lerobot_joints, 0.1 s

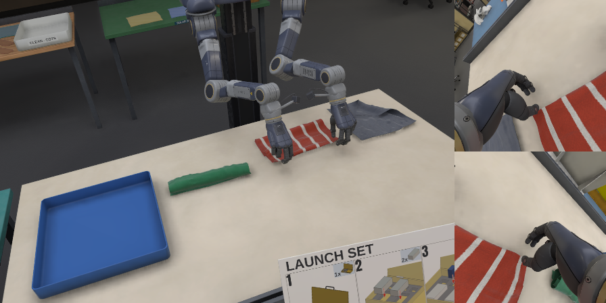R joints 3 50 -28 59 12 -76 19, 649 -105 42, -13 -1 -99, 99 3 -13, 28, tips 15 25 124, 24 68 125, 6 69 125, -10 40 66, -21 39 59. L joints -33 54 49 62 -34 -72 -9, 642 122 43, -14 -1 -99, -99 -3 14, 29, tips 15 -25 124, 24 -68 125, 6 -69 125, -10 -41 65, -22 -40 59. Torso joints 540. Base. Camera 1659 -556 916, -77 19 -60, 31 95 -10
{"right_j1.pos": 3.2, "right_j2.pos": 49.5, "right_j3.pos": -27.5, "right_j4.pos": 59.2, "right_j5.pos": 11.6, "right_j6.pos": -76.4, "right_j7.pos": 19.0, "right_grip.pos": 30, "right_thumb_x.pos": 15.0, "right_thumb_y.pos": 24.9, "right_thumb_z.pos": 124.5, "right_index_x.pos": 23.9, "right_index_y.pos": 68.2, "right_index_z.pos": 125.4, "right_middle_x.pos": 6.3, "right_middle_y.pos": 68.5, "right_middle_z.pos": 125.1, "right_ring_x.pos": -9.8, "right_ring_y.pos": 40.3, "right_ring_z.pos": 65.6, "right_little_x.pos": -21.1, "right_little_y.pos": 38.7, "right_little_z.pos": 59.3, "left_j1.pos": -32.8, "left_j2.pos": 53.8, "left_j3.pos": 49.4, "left_j4.pos": 62.2, "left_j5.pos": -34.0, "left_j6.pos": -71.9, "left_j7.pos": -8.9, "left_grip.pos": 30, "left_thumb_x.pos": 15.4, "left_thumb_y.pos": -24.7, "left_thumb_z.pos": 124.2, "left_index_x.pos": 24.0, "left_index_y.pos": -68.4, "left_index_z.pos": 125.1, "left_middle_x.pos": 6.1, "left_middle_y.pos": -68.6, "left_middle_z.pos": 125.0, "left_ring_x.pos": -9.8, "left_ring_y.pos": -41.0, "left_ring_z.pos": 65.1, "left_little_x.pos": -21.9, "left_little_y.pos": -40.0, "left_little_z.pos": 58.8, "t1.pos": 540.2, "forward.pos": 0.0, "left.pos": 0.0, "turn_left.pos": 0.0}

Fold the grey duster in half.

{"right_j1.pos": 6.2, "right_j2.pos": 46.4, "right_j3.pos": -30.3, "right_j4.pos": 69.3, "right_j5.pos": 9.7, "right_j6.pos": -76.2, "right_j7.pos": 21.4, "right_grip.pos": 29, "right_thumb_x.pos": 15.0, "right_thumb_y.pos": 25.0, "right_thumb_z.pos": 124.5, "right_index_x.pos": 23.9, "right_index_y.pos": 68.9, "right_index_z.pos": 125.2, "right_middle_x.pos": 6.4, "right_middle_y.pos": 68.4, "right_middle_z.pos": 125.1, "right_ring_x.pos": -9.8, "right_ring_y.pos": 40.0, "right_ring_z.pos": 65.6, "right_little_x.pos": -20.8, "right_little_y.pos": 38.7, "right_little_z.pos": 59.3, "left_j1.pos": -37.2, "left_j2.pos": 50.3, "left_j3.pos": 49.3, "left_j4.pos": 72.4, "left_j5.pos": -31.4, "left_j6.pos": -70.7, "left_j7.pos": -10.2, "left_grip.pos": 30, "left_thumb_x.pos": 15.4, "left_thumb_y.pos": -24.2, "left_thumb_z.pos": 123.7, "left_index_x.pos": 24.1, "left_index_y.pos": -68.5, "left_index_z.pos": 125.1, "left_middle_x.pos": 6.0, "left_middle_y.pos": -68.7, "left_middle_z.pos": 125.1, "left_ring_x.pos": -9.8, "left_ring_y.pos": -40.0, "left_ring_z.pos": 65.7, "left_little_x.pos": -20.9, "left_little_y.pos": -39.0, "left_little_z.pos": 59.6, "t1.pos": 539.1, "forward.pos": 0.1, "left.pos": -0.2, "turn_left.pos": 0.0}
